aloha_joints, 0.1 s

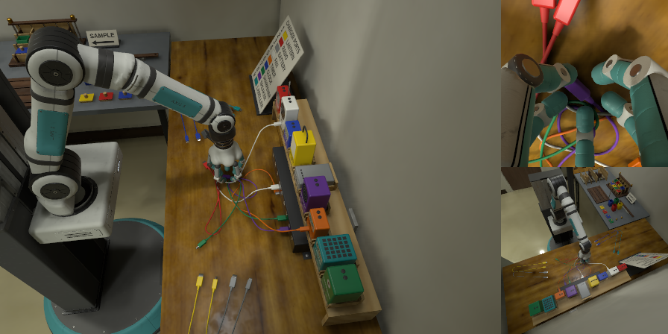R joints -10 17 116 -2 46 30, 525 78 19, 3 -2 -100, 95 -32 4, 34, tips 0 -25 147, 23 -8 147, 14 20 147, -14 21 147, -24 -8 147. Torso joints 470. Base. Camera 507 -608 906, 9 62 -78, 99 -13 1
[-0.176, 0.288, 2.024, -0.030, 0.798, 0.522, 0.21, 0.000, -0.025, 0.147, 0.023, -0.008, 0.147, 0.014, 0.020, 0.147, -0.014, 0.021, 0.147, -0.024, -0.008, 0.147, 0.470, 0.000, 0.000, 0.000]

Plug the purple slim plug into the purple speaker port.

[-0.165, 0.312, 2.001, 0.008, 0.835, 0.485, 0.22, 0.000, -0.025, 0.147, 0.023, -0.008, 0.147, 0.014, 0.020, 0.147, -0.016, 0.022, 0.147, -0.024, -0.009, 0.147, 0.470, 0.000, 0.000, 0.000]
